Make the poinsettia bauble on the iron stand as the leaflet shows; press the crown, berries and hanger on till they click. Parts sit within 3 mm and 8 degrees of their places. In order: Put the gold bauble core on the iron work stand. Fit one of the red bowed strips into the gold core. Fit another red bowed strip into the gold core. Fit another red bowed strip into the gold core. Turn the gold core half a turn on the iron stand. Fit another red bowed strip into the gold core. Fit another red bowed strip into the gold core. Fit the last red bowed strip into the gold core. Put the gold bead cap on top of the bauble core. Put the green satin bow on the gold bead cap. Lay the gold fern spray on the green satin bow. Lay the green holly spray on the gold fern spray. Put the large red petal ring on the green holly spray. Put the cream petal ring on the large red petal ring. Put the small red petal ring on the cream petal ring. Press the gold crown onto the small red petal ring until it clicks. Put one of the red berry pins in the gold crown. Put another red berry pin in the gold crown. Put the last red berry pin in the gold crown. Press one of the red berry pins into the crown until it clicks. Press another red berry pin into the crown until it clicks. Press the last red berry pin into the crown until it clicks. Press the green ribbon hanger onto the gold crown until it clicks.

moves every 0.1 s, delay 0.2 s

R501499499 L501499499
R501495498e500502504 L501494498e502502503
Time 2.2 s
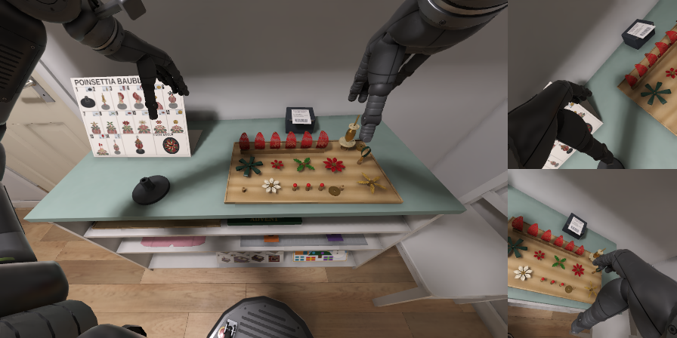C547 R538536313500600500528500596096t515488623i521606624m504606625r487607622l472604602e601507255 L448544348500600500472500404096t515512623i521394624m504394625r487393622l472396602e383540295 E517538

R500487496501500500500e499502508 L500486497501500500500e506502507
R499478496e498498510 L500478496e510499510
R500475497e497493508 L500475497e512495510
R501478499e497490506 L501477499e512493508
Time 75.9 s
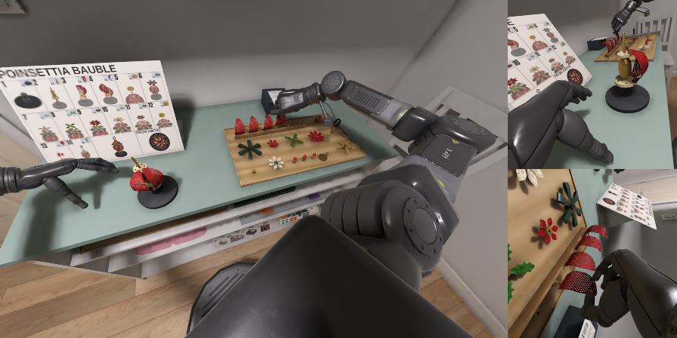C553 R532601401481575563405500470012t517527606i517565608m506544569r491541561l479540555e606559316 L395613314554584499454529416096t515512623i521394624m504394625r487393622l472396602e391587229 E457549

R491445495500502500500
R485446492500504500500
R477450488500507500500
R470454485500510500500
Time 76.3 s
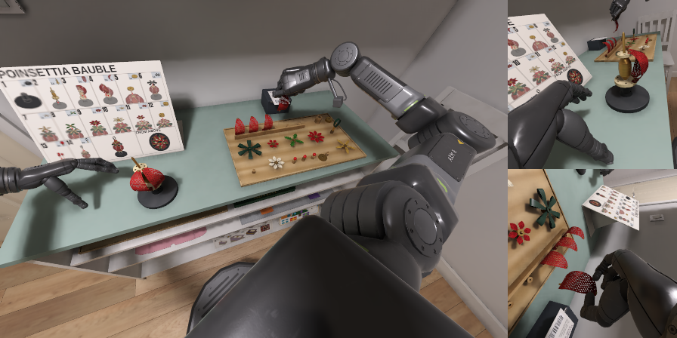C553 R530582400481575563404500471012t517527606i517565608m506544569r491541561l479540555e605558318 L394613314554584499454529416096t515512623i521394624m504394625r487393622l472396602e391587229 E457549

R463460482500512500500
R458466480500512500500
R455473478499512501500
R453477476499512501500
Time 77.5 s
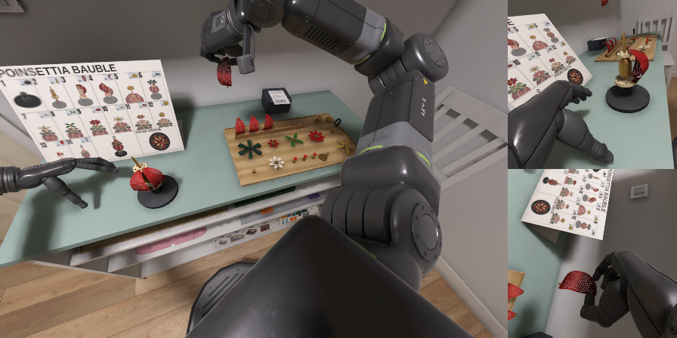C553 R480551375511576564402500518012t517527606i517565608m506544569r491541561l479540555e574533342 L395613314554584499454529416096t515512623i521394624m504394625r487393622l472396602e391587229 E457549

R452505470500512501500e435477503
R453508470499512500500e435481499
R453510470500511500500
R454511469500511501500
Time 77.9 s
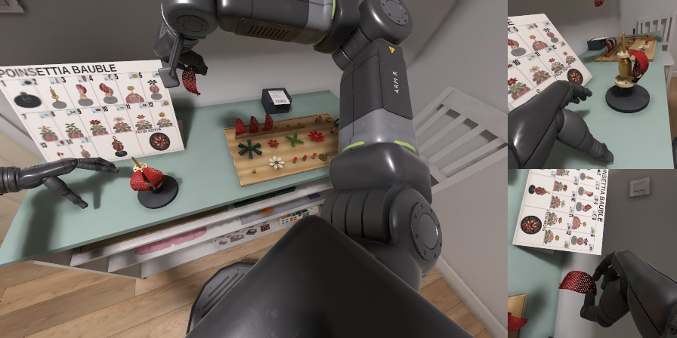C553 R461552364522576561406499535012t517527606i517565608m506544569r491541561l479540555e549522345 L395613314554584499454529416096t515512623i521394624m504394625r487393622l472396602e392587229 E457549

R456514468500512501500
R458515467500512501500e435497480
R460518467500512500500e438502477
R462521467500512500500e442507475
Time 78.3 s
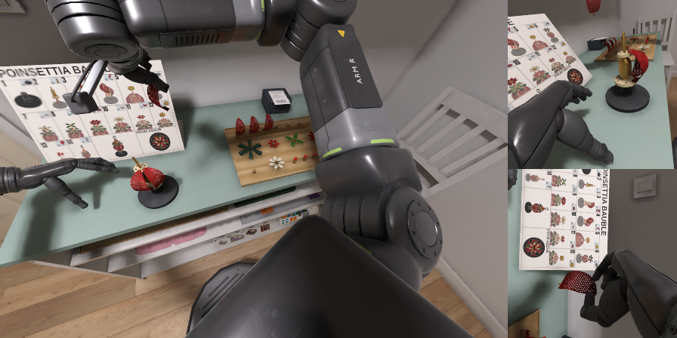C553 R442558351531577556413499550012t517527606i517565608m506544569r491541561l479540555e521518342 L395613314554584499454529416096t515512623i521394624m504394625r487393622l472396602e392587229 E457549

R465525466500511501500e445512473
R468528465500511501500e448515470
R474530464500512501500
R480533464500512500500e458530472
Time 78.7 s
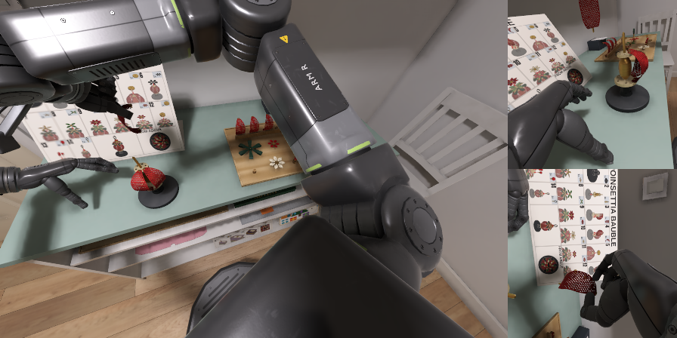C553 R426567338540577549423499564012t517527606i517565608m506544569r491541561l479540555e497520331 L395613314554584499454529416096t515512623i521394624m504394625r487393622l472396602e392587229 E457549

R488537464500511501500e464536477
R496538467500510501500e473533481
R504534471
R511529479500502500500
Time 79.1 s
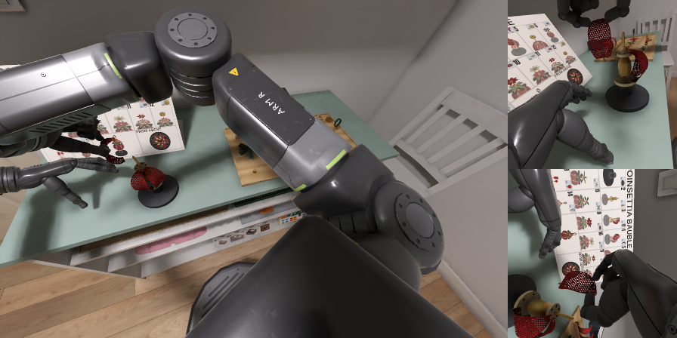C553 R417578324547577543434499575012t517527606i517565608m506544569r491541561l479540555e480531320 L395613314554584499454529416096t515512623i521394624m504394625r487393622l472396602e392587229 E457549

R515517492
R517509503
R516503508
R513501508
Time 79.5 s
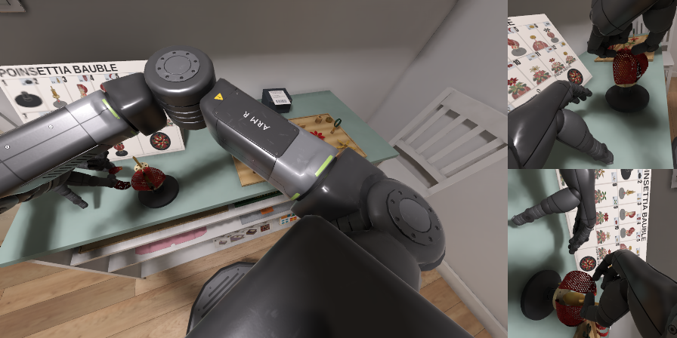C553 R420593314549578539439498580012t517527606i517565608m506544569r491541561l479540555e476539318 L395613315554584499454529416096t515512623i521394624m504394625r487393622l472396602e392587229 E457549

R507500504
R503499501
hold
R501498500500501500500
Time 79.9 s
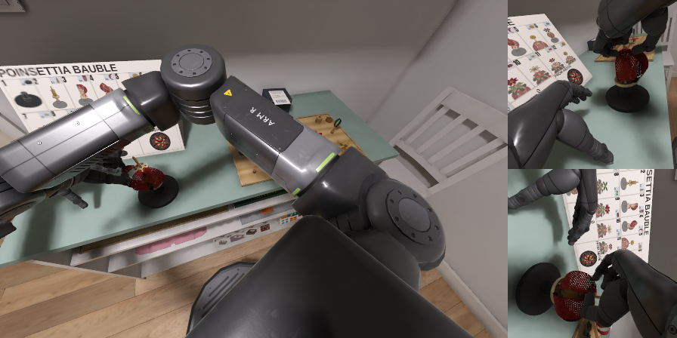C553 R425594317549578539439498580012t517527606i517565608m506544569r491541561l479540555e479540322 L395613314554584499454529416096t515512623i521394624m504394625r487393622l472396602e392587229 E457549

hold
hold
hold
hold
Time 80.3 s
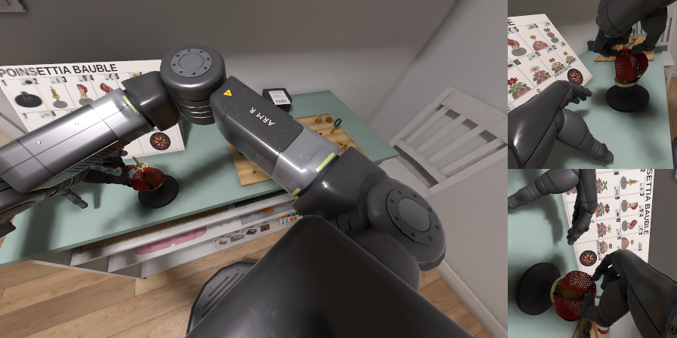C553 R425594317550578539440498580012t517527606i517565608m506544569r491541561l479540555e479540322 L395613314554584499454529416096t515512623i521394624m504394625r487393622l472396602e392587229 E457549

R502500500
R503500501
hold
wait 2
R502498500501499499500
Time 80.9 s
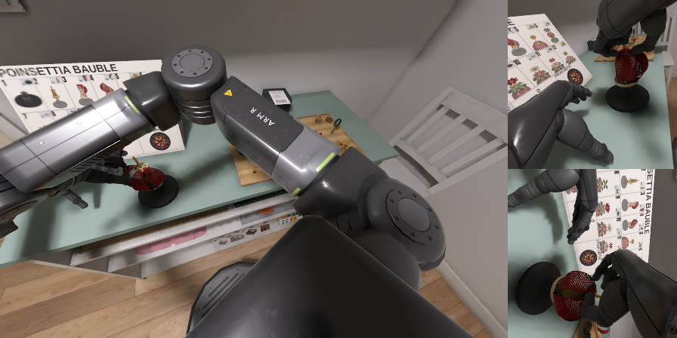C553 R425594317550578539440498580012t517527606i517565608m506544569r491541561l479540555e479540323 L395613314554584499454529416096t515512623i521394624m504394625r487393622l472396602e392587229 E457549

R502498499501499498500
R502499499501499498500
Re499505500
R502502500
R502505500
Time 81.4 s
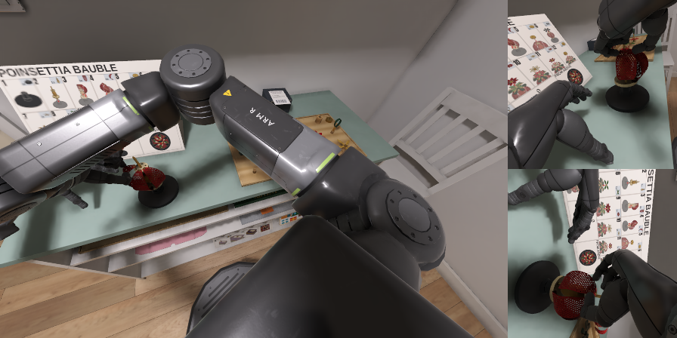C553 R425594317551576540439499579012t517527606i517565608m506544569r491541561l479540555e479540322 L395613314554584499454529416096t515512623i521394624m504394625r487393622l472396602e392587229 E457549

R501506500
R501505500
hold
hold
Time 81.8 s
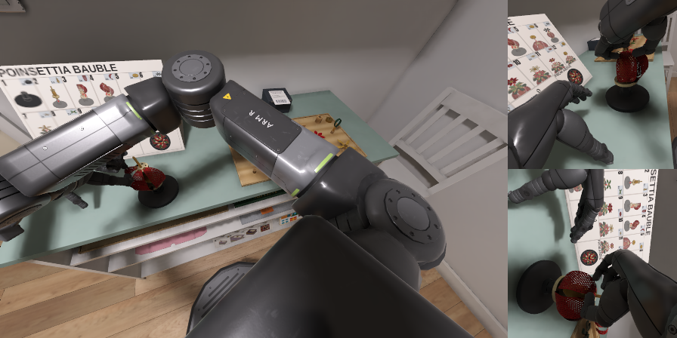C553 R425596317551576540439499579012t517527606i517565608m506544569r491541561l479540555e479542322 L395613314554584499454529416096t515512623i521394624m504394625r487393622l472396602e392587229 E457549

hold
Ri500498499
Rt499500500i500499500
Rt500499500i500501500
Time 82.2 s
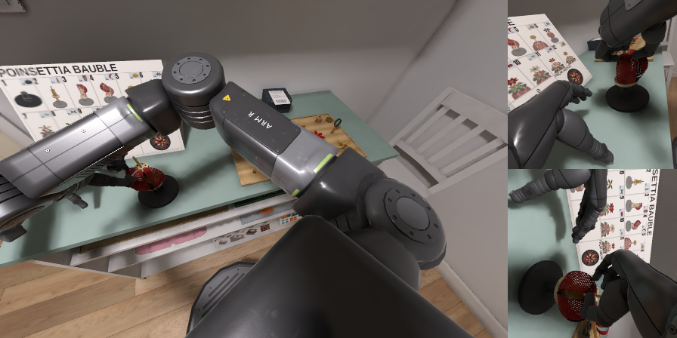C553 R425597317551576540439499579012t517527606i517565608m506544569r491541561l479540555e479542322 L395613314554584499454529416096t515512623i521394624m504394625r487393622l472396602e392587229 E457549

Rt500498500i500502500
Rt500497501i500503500
Rt499496500i499506500m500500501r500500501l500500501
Rt499498500m500500503r500500502l500500502
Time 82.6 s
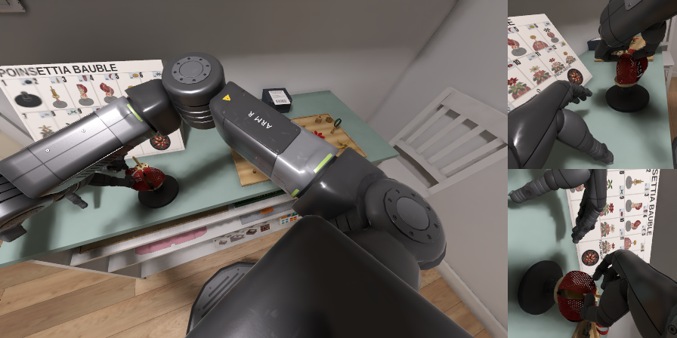C553 R425597317551576540439499579014t517525606i517566608m506544569r491541561l479540555e479542322 L395613314554584499454529416096t515512623i521394624m504394625r487393622l472396602e392587229 E457549

Rt500499499m500500504r500499503
Rm500500504r500499503l500500502
Ri500500499
R500497499r499500502l500499501
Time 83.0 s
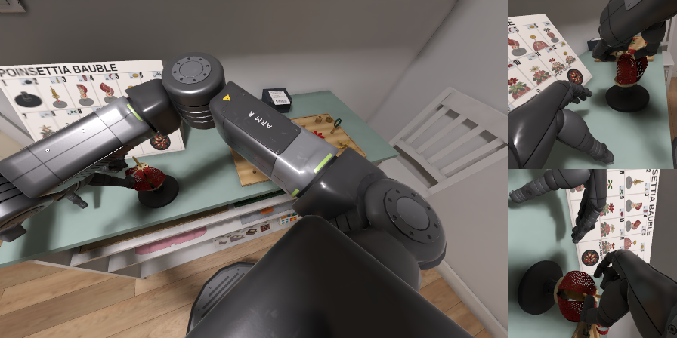C553 R425597317551576540439499579020t517523606i517571608m506543572r491540564l479540557e479542322 L395613314554584499454529416096t515512623i521394624m504394625r487393622l472396602e392587229 E457549

R498493496
R496489494l500499501
R494486493
R494482494e496489492
R495477494499501501500e497482491
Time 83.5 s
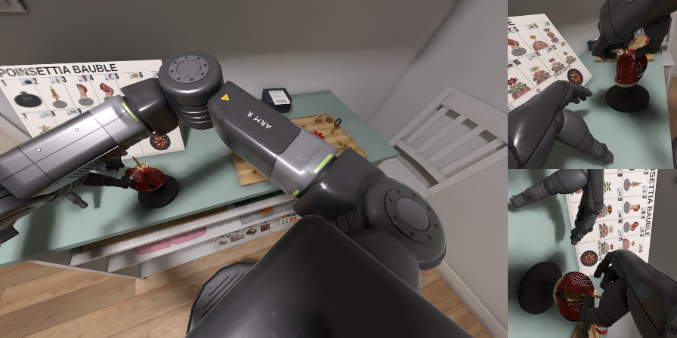C553 R424595316551576540439499579020t517523606i517571607m506543574r490540566l478540559e478541321 L395613314554584499454529416096t515512623i521394624m504394625r487393622l472396602e392587229 E457549

R498477498498505504500e500483495
R502483501496510507500e503488500
R505489505495513510500e505491504
R507491506495515511500e509490507
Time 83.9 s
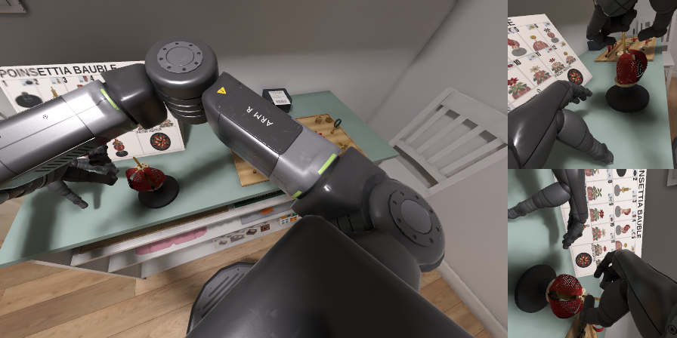C553 R421587313551577538441499581020t517523606i517571607m506543574r490540566l478539559e477536318 L395613315554584499454529416096t515512623i521394624m504394625r487393622l472396602e392587229 E457549

R508492506496515512500e509492508
R509492506497515512500e511494510
R509492506497515512500e510491508
R509493506497516512500e512485506 Le500498501
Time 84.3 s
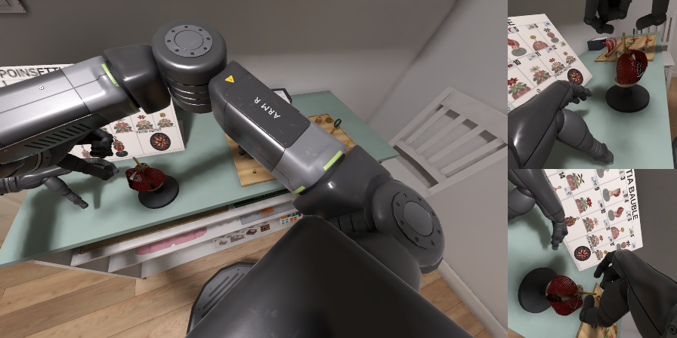C553 R423584315544587523459497591020t517523606i517571607m506543574r490540566l478539559e480532321 L395614315554584499454529416096t515512623i521394624m504394625r487393622l472396602e392587229 E457549

R510494506498516512500e513480504
R511495507499515512500e513479503
R510496506500515513500e513478501
R510496506501515513500e512476498
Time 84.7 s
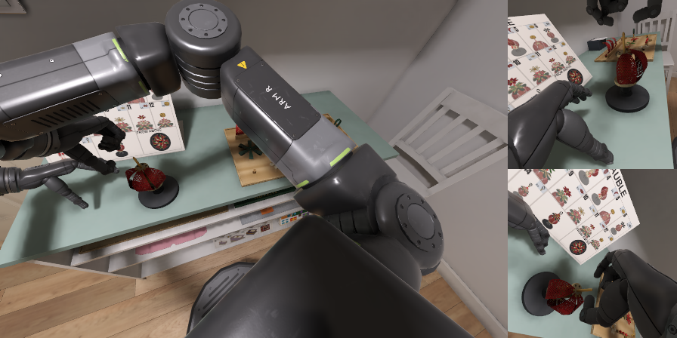C553 R426581317532594511481495598020t517523606i517571607m506543574r490540566l478539559e485526324 L395614314554584499454529416096t515512623i521394624m504394625r487393622l472396602e392587229 E457549

R510498505501515512500e511477496
R510499505502515512500e509484498
R509501504502515512500e507494502
R507502503502513510500
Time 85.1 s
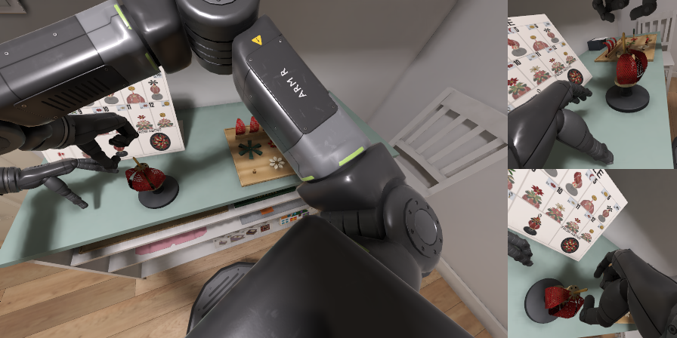C553 R429581319516598507504493600020t517523606i517571607m506543574r490540566l478539559e490516323 L395613314554584499454529416096t515512623i521394624m504394625r487393622l472396602e392587229 E457549

R505506502502509507500
R503509501
R502508500500501501500
R501504499
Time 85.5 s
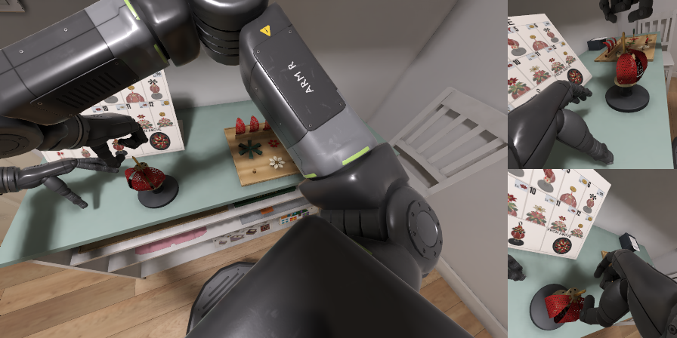C553 R431581320504600508522492597020t517523606i517571607m506543574r490540566l478539559e492514324 L395613314554584499454529416096t515512623i521394624m504394625r487393622l472396602e392587229 E457549

hold
hold
hold
R502503500t500505500i500495500
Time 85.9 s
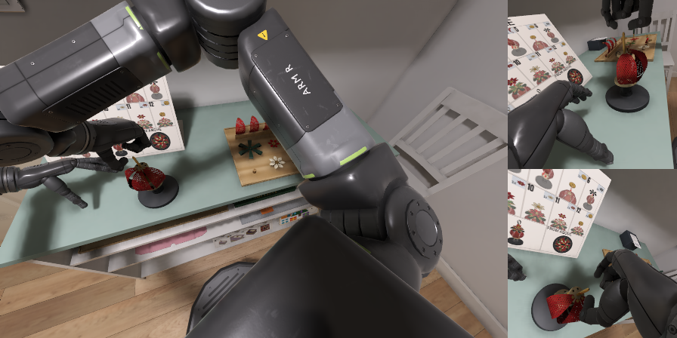C553 R431584321502600508524492597020t517523606i517571607m506543574r490540566l478539559e492516325 L395613314554584499454529416096t515512623i521394624m504394625r487393622l472396602e392587229 E457549

R502508500500501500500
R501511499t500501500i500499500
R501511499t500501500i500499500m500500498r500500498l501500498
R501510499m500500501r501500500l501500500
R502508500t500500499i500497500m499500500r500500499
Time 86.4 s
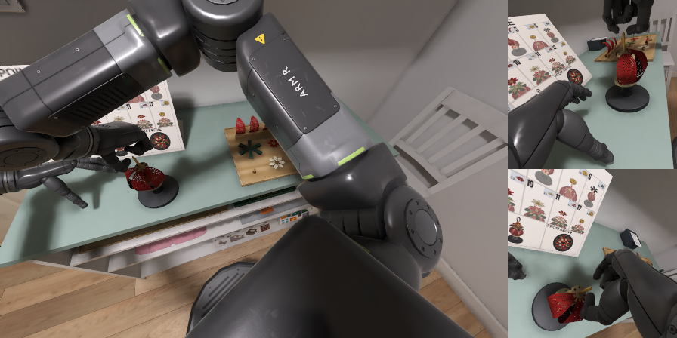C553 R431587321502600508525492597014t517527606i517567607m506543574r490540566l478539559e491517325 L395613314554584499454529416096t515512623i521394624m504394625r487393622l472396602e392587229 E457549

R502504500t500501500i500499500m500500501r500500501
Rl500500501
hold
hold
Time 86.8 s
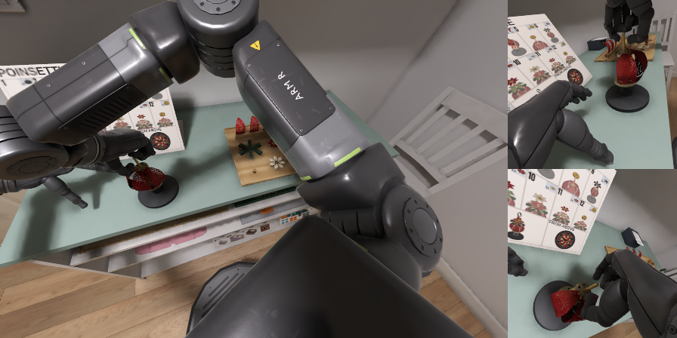C553 R431591320503600508525491597013t517527606i517566608m506543574r490540566l479539559e490519325 L395613314554584499454529416096t515512623i521394624m504394625r487393622l472396602e392587229 E457549

Rt500502500i500497500
Rt501504500i501495500
Rt501504500
Ri501495500
Rt500502500i500495500
Rt500502500i500495500
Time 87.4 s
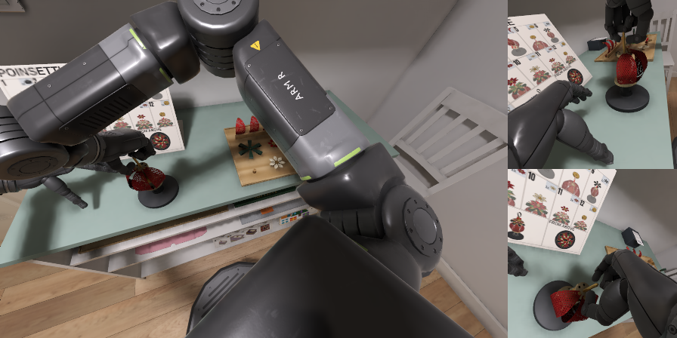C553 R431591320502600508525492597007t517531606i518562608m506543574r490540566l479539560e490519325 L395613314554584499454529416096t515512623i521394624m504394625r487393622l472396602e392587229 E457549

Rt500503500i500495500
Rt500503500i501495500
Rt500503500i501495500
Rt500503500i501496500
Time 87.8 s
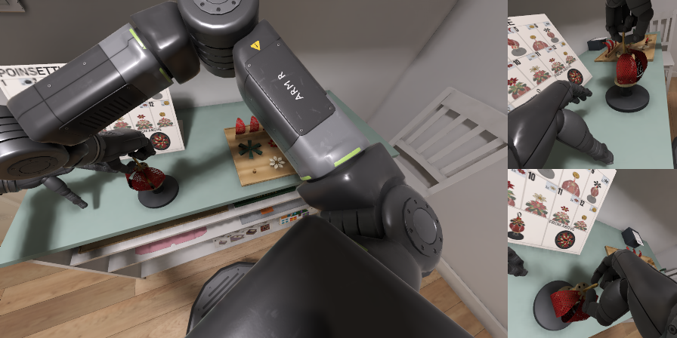C553 R431591320502600508525492597001t518534606i518557608m506543574r490540566l479539560e490519325 L395613314554584499454529416096t515512623i521394624m504394625r487393622l472396602e392587229 E457549

Rt500499500i500499500
Rt500502498i500497498m500500499r500500499l500500499
Rt501505497i501495496m500500497r500500497l500500497
Rt501507496i501494495l501500497
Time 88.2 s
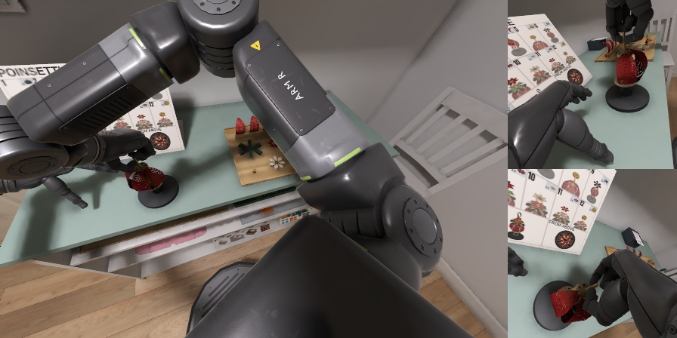C553 R431591320502600508525492597000t517535607i519553608m506543574r490540566l479539560e490519325 L395613314554584499454529416096t515512623i521394624m504394625r487393622l472396602e392587229 E457549

Rm500500497r500500497
R501498499t501507497i501493497m500500497r500500497l501501498
R501497499t501505498i501495498m500500497l501500498
R501495500t500503499i500497499m500500497r500500497l500500498
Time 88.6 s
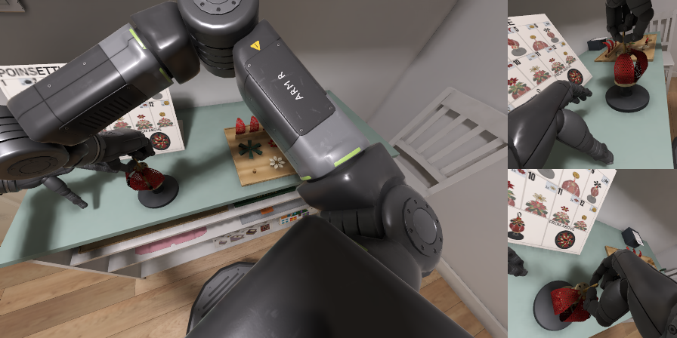C553 R431591320502600508525492597000t518536605i519552607m507543570r490540563l479539557e490519325 L395613314554584499454529416096t515512623i521394624m504394625r487393622l472396602e392587229 E457549

R501494500m500500497r500500497l500500498
R502492500r500501498
R502490500m500501498l500501499
R502488500
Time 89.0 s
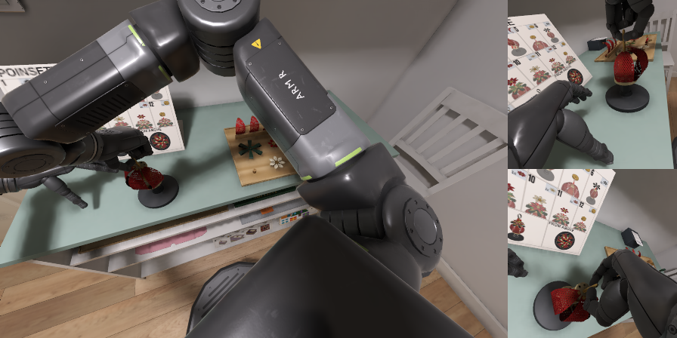C553 R431589320502600508525492597000t518536606i519552608m507544566r490540559l479540554e490519325 L395613314554584499454529416096t515512623i521394624m504394625r487393622l472396602e392587229 E457549

R501486500r500501499
R501487500e502492497
R501489500
R501492500
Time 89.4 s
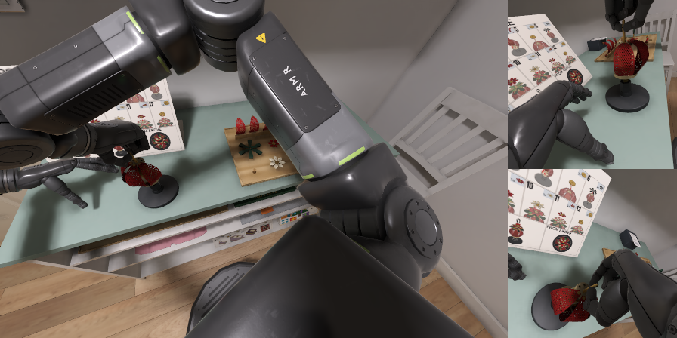C553 R431585320503600508525492597000t518536606i519552608m507545565r490541559l479541553e491517325 L395613314554584499454529416096t515512623i521394624m504394625r487393622l472396602e392587229 E457549

R501495500
hold
hold
hold
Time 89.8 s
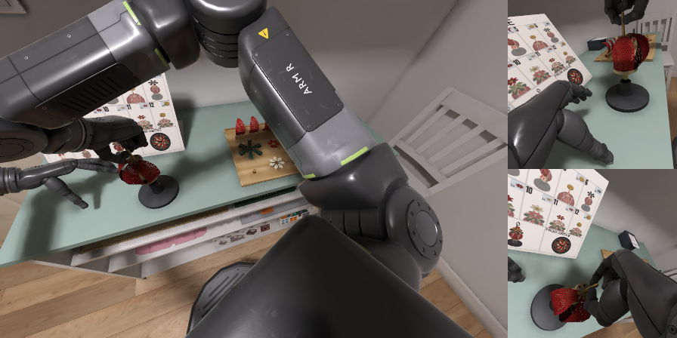C553 R431583321502600508525492597000t518536606i519552608m507545565r490541558l479541553e492515324 L395614314554584499454529416096t515512623i521394624m504394625r487393622l472396602e392587229 E457549

R502499499500498500500
R502498499500496500500
R501498500500491500500
R501498500500487501500
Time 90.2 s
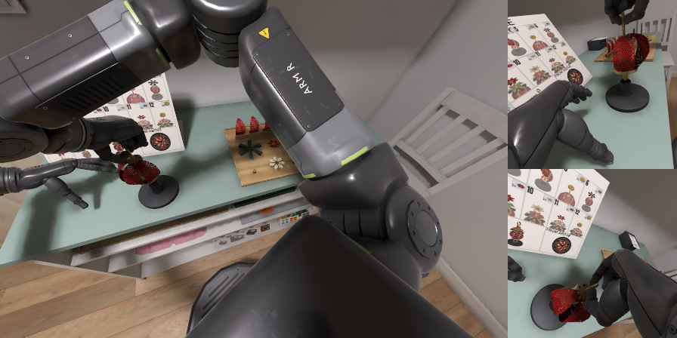C553 R431583321503600508524492597000t518536606i519552608m507545565r490541558l479541553e492515324 L395614315554584499454529416096t515512623i521394624m504394625r487393622l472396602e392587229 E457549

R502497500500483501500
R502497500500481500500
R502497500500480500500
R501497500500480500500e516496508
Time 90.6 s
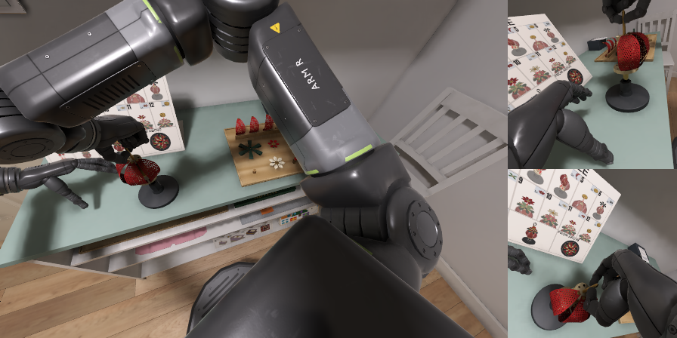C553 R431582320500600508503492600000t518536606i519552608m507545565r490541558l479541553e496514327 L395614314554584499454529416096t515512623i521394624m504394625r487393622l472396602e392587229 E457549

R501497499500481501500
R501497499500481500500
R502497500500480500500
R502497500500480500500
